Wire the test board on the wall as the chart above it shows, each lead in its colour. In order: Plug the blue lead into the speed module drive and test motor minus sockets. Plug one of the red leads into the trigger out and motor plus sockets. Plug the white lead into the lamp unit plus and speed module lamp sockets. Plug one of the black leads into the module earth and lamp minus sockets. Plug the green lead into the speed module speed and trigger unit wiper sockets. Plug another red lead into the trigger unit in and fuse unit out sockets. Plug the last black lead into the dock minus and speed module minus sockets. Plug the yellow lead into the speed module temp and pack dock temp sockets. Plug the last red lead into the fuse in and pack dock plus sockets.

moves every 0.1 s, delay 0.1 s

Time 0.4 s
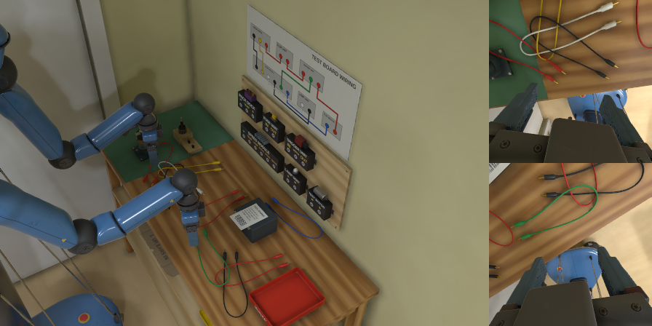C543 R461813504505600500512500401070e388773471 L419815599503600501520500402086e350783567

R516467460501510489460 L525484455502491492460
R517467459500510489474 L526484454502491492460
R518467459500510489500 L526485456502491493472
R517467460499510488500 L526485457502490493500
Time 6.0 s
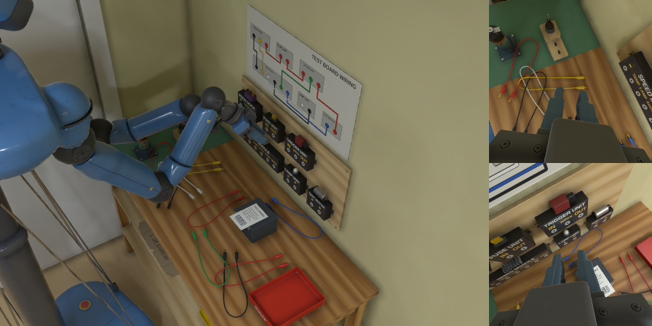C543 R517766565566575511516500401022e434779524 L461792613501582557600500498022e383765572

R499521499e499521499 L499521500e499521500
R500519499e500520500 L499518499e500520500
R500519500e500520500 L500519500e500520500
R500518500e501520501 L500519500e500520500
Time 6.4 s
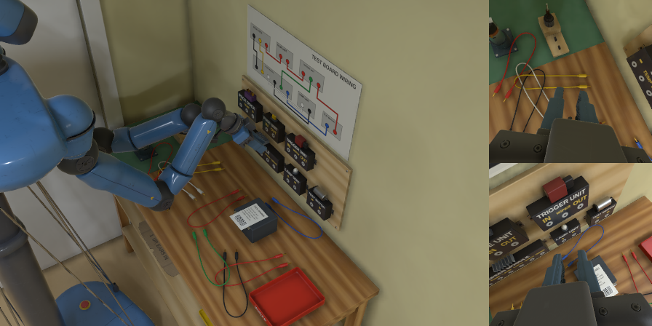C543 R517777565566574511516500401022e434789524 L461802613501582557600500498022e383774572

R500519500e500520500 L500519500e500520500
R500520500e500520500 L500520500e500520500
R499519500e500520500 L500519500e500520500
R499519500e500520500 L500519500e500520500
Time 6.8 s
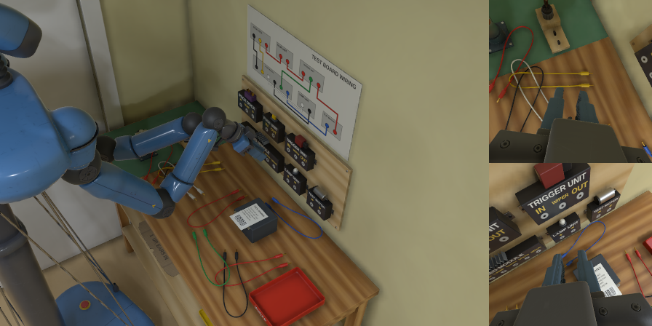C543 R517786565566574511516500401022e434798524 L461812613501582557600500498022e383783572

R500519500e500520500 L500518500e500520500
R500520500e500520500 L499520500e500521500
R500520500e500520500 L500520500e500521500
R500520500e500520500 L500520500e500520500
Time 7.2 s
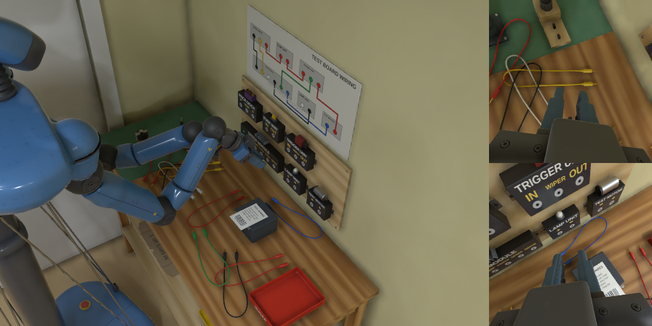C543 R517795565566574511516500401022e434807524 L461820613501582557600500498022e383792572

R500519500e500520500 L500519499e500520500
R499518499e501520500 L499518499e500520500
R499515499e502518502 L500515500e501519500
R500509500e503513502 L500510500e501514500
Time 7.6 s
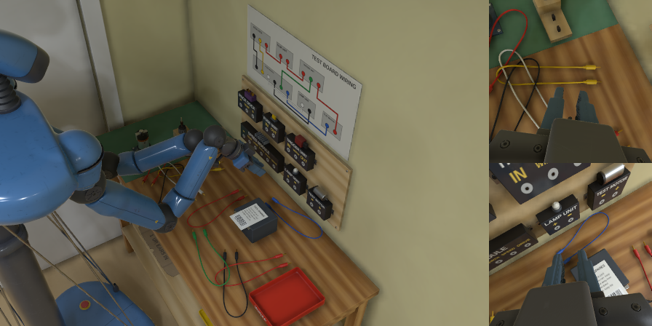C543 R517803565566574511516500401022e434816524 L461829613501582557600500498022e383801572

R500503500
hold
hold
L499501500
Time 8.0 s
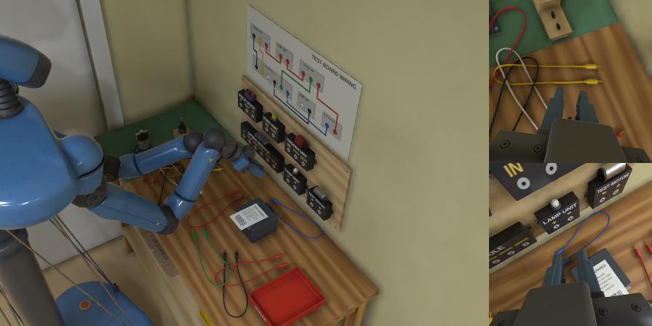C543 R517805565566574511516500401022e435819524 L461830613501582557600500498022e384804572

R500501500
hold
R501503501500504500500 L500498507497498500500
R503507502500508501500 L500496515492496500500
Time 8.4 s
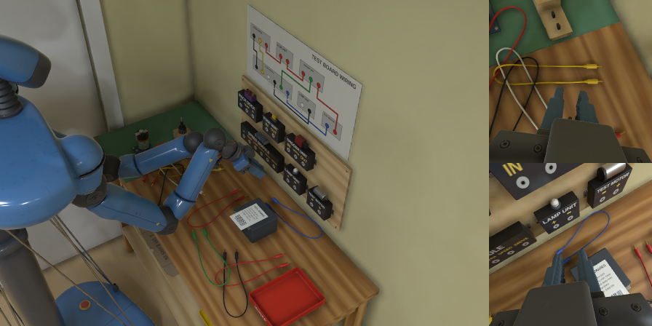C543 R517805565566574510515500401022e435819524 L461830613501583556600500498022e384804572

R504510504500512502500 L500493523488495499500
R505513505500516502500 L500491529486493499500
R505515505500518502500 L501490531485492499500
R505514505500517502500 L501490531484493498500
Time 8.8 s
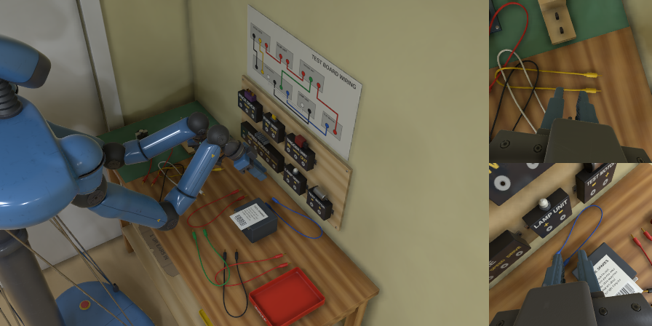C543 R519809566565576499498500400022e435817527 L461828622497590543600500506022e388798581

R505514504500517502500 L501489530484493497500
R505514504500517501500 L502488530485492497500
R505514505501517501500 L502490527486493497500
R505514505501517502500 L501492523488495497500
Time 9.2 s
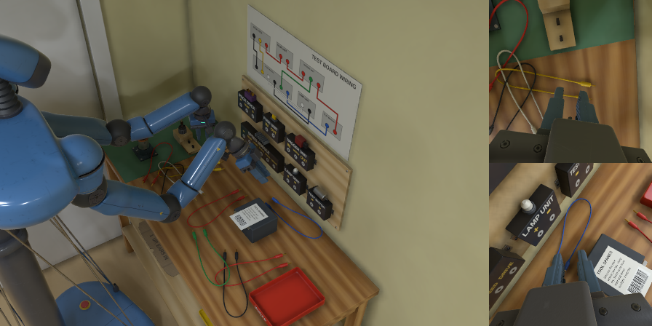C543 R521817568560578480469500405022e437813532 L462823637497598517598500519022e392784595

R504514504501517502500 L501495514493497498500
R504514505501517502500 L500497505
R505514505501517502500 L500499500
R504515505502517502500 L500499500500500500500
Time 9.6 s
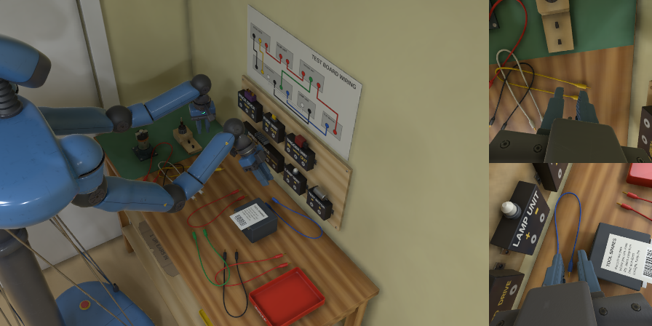C543 R524823571550580466445500417022e441807538 L462821642498600508597500523022e392775603

R503520505503516502500
R503526506503515503500 L500500500
R502533505504512505500
R501538503506508505500
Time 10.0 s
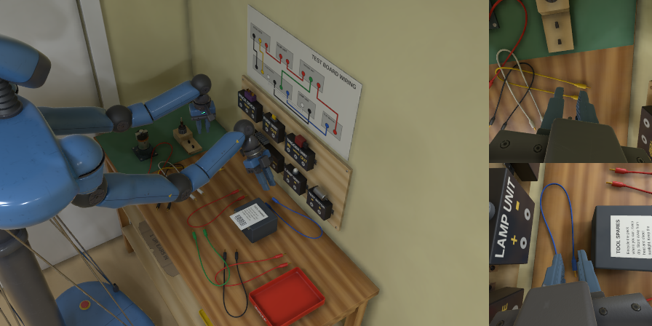C543 R525833573538583459426500432022e446799542 L463821642498600508597500523022e393774603

R500535501506503505500
R499527501505501504500
R499515501503500502500
hold
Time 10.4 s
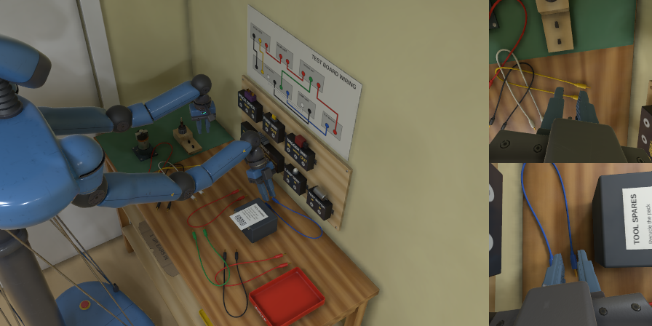C543 R525846574530588463423499436022e448796542 L463821642498600508597500523022e393774603

hold
hold
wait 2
L500499499
R499499499
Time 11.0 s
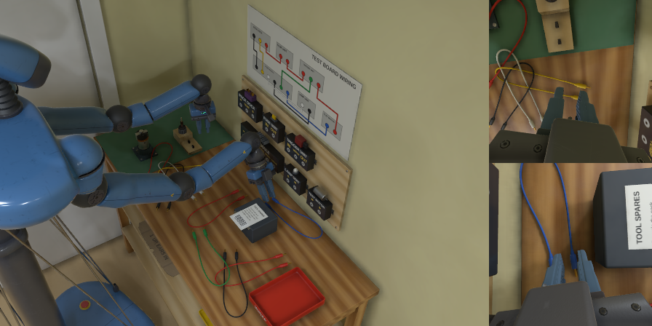C543 R525847574530588464423500436022e448797541 L463821642498600508597500523022e393774603

hold
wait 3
R500499500500499500500
hold
hold
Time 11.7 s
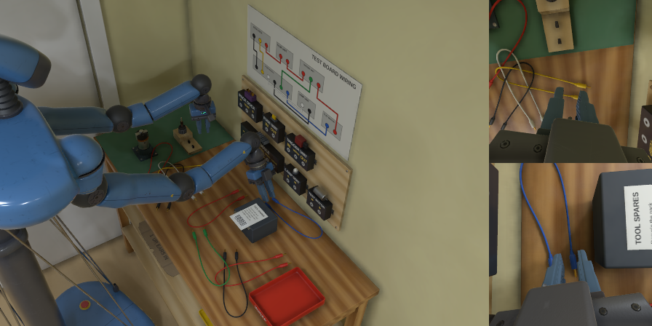C543 R525847574530588464423500436022e448797541 L463821642498600508597500523022e393774603

hold
R499509499
R499517499
R500520500
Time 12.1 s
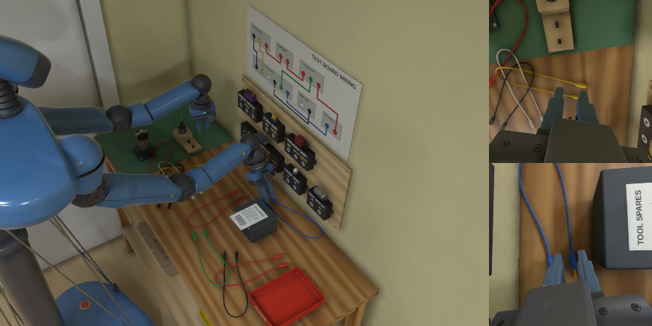C543 R525850573530588464424500435022e448798541 L463821642498600508597500523022e393774603

R500519500
R499515500
R499510500
R500505500
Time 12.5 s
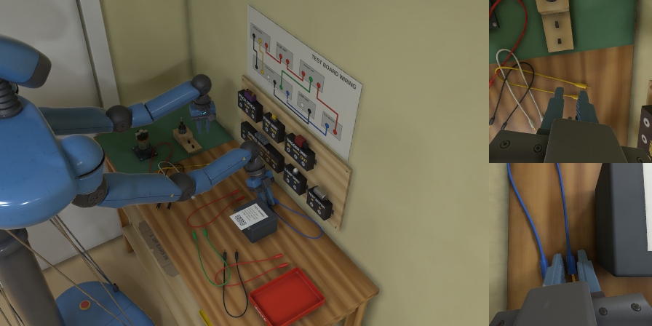C543 R525857573530588464424499435022e448797541 L463821642498600508597500523022e393774603

hold
hold
hold
R500503500500500500478
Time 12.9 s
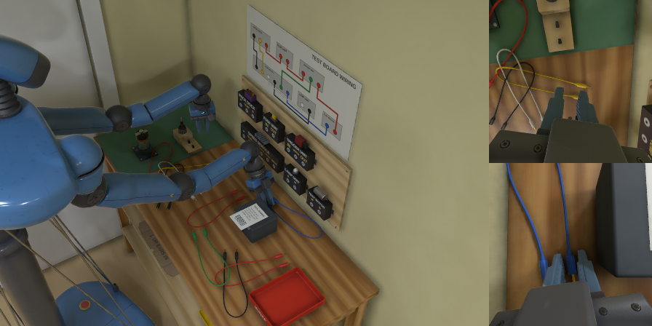C543 R525858573531588464424500435022e448797541 L462821642498600508597500523022e393774603

hold
hold
hold
hold
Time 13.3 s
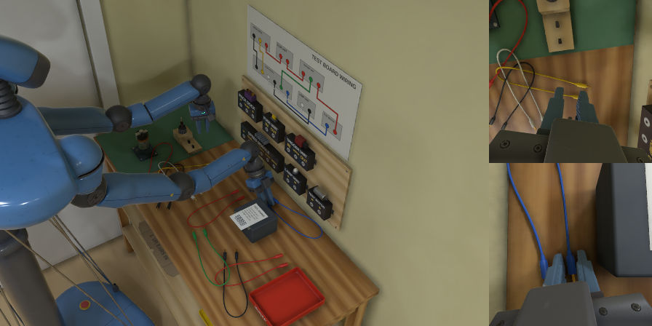C543 R525858574531588464424500435014e448797541 L462821642498600508597500523022e393774603

R500503499
R500497499
R500486499
R500471500
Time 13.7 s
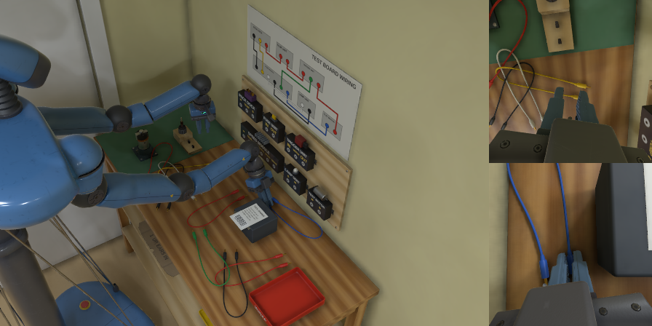C543 R525857573531588464424500435010e448797541 L463821642498600508597500523022e393774603

R499459500
R498453501499499499500
R496451503497497498500 L499500499499499500500
R494452507495495496500 L499502496496497499500
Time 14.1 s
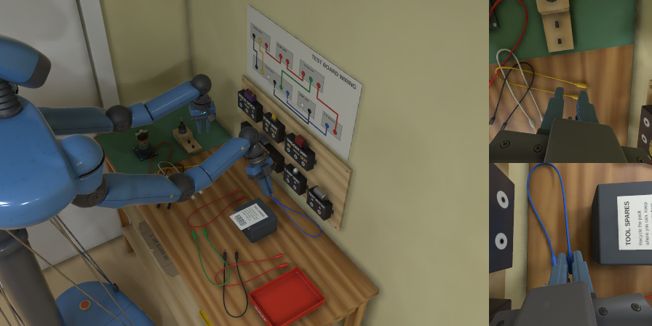C543 R525838574532588464425500434010e448798541 L463821642498600508597500523022e393774603

R492453511494493494500 L498503493492494497500
R490453513493491493500 L497505490489491496500
R488454515492489491500 L496506488487490496500
R486455516491488489500 L497506487487490495500
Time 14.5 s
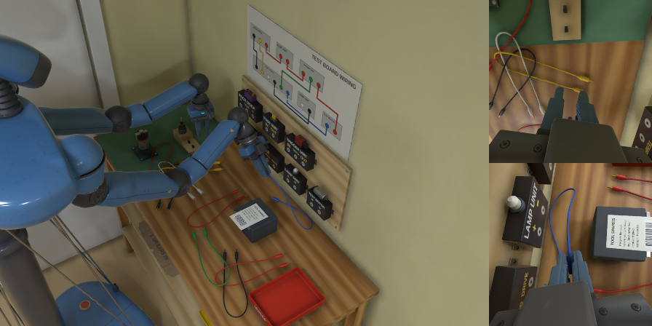C543 R522820578542582461432500427010e444797546 L462822639501600497595500531022e391776605

R486456517491488489500 L497505487487490494500
R486455517492488489500 L497505487487489494500
R484455516493488489500 L498505487487489493500
R481455515494488489500 L498506488487489492500
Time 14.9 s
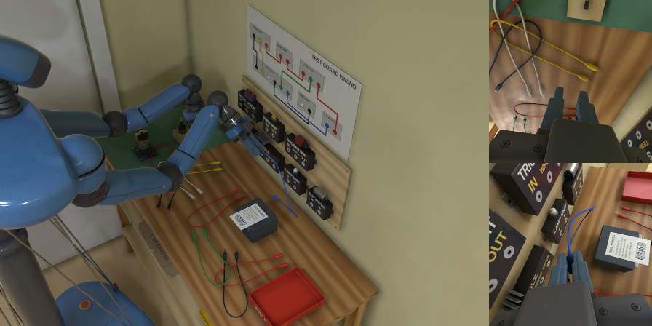C543 R515798586564567462449500414010e437797551 L461825633513596476588500548022e386783607

R478455514495488489500 L498505488488490492500
R475456512496489490500 L499505488488490491500
R473457509497489491500 L499505488488490491500
R471458507497489492500 L499504489489489491500
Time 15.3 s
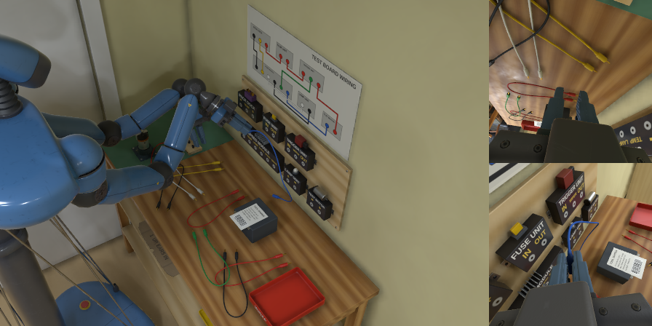C543 R505778593579553471465500406010e429798555 L460828627529588462579500561022e379794607

R469460506498489493500 L499504489490489490500
R468461505498490493500 L499504489490490490500
R467461504499490493500 L499504489490490489500
R466461504499490494500 L499504490490489489500
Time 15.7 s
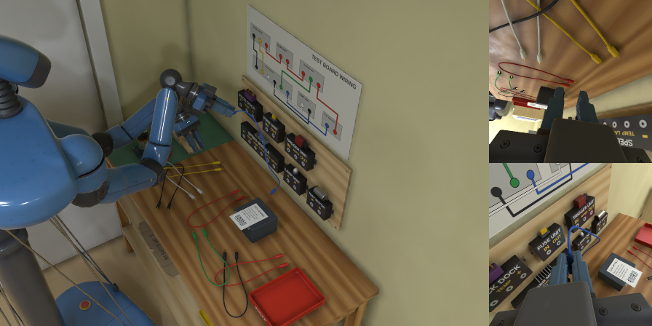C543 R491761595588543483481500402010e422798559 L460829623548576455568500573022e370806605

R466462504499489494500 L499504490491489488500
R466463505500490494500 L499503491492490488500
R466465505500491495500 L498503491492490488500
R468475505500492498500 L498502492493491489500
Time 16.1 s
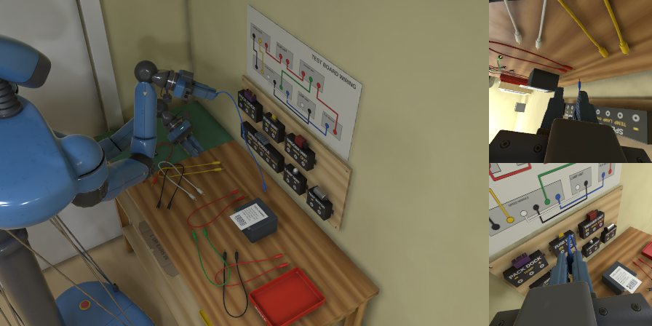C543 R476744598593535498497500400010e413796564 L459831619567559455555500583022e360817599

R472491506500494503500 L499502495495493492500
R479504506500497506500 L500501497497496495500
R487512505500499506500
R493514503499500504500
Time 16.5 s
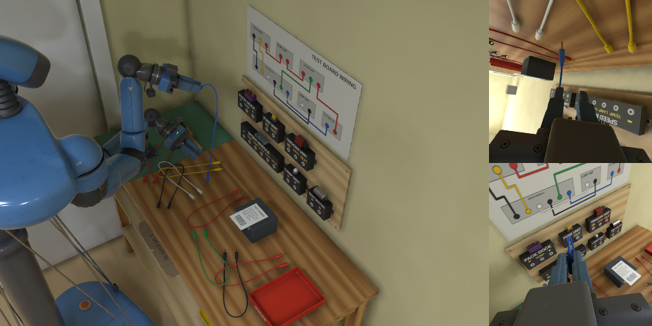C543 R465741601592540505505500400010e406792568 L458831617577549458548500588022e352823594

R497514501
R499512500500500501500
R499509500
R500506500
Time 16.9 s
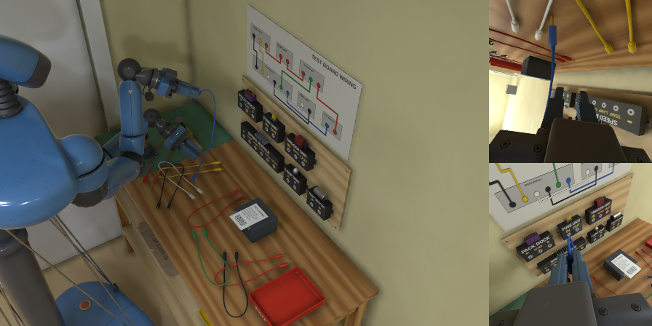C543 R463747601590542504505500400010e405795566 L459832617577549458548500588022e352823594

hold
hold
hold
hold
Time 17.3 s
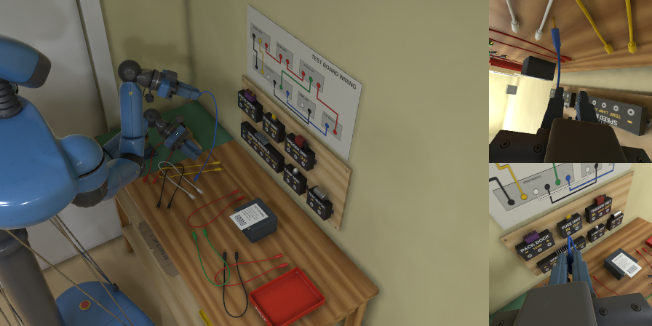C543 R463749601590543504505500400010e405796566 L459832617577549458548500588022e352823594

hold
hold
hold
L496502503500504500516
